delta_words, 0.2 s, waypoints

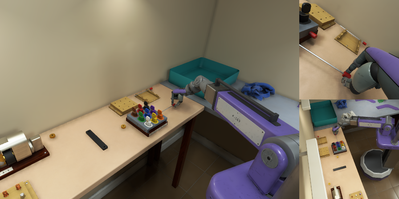R 204 653 990, -12 99 -2, -70 -7 71, 0, tips 16 37 122, 16 60 122, 7 33 70, -8 28 64, -17 31 57. Base. Camera 684, 4 54 84, 100 -8 0

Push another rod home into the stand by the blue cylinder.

R left 7 near 8t502513495i502487496m500500501r500500498l501500502 B500500500
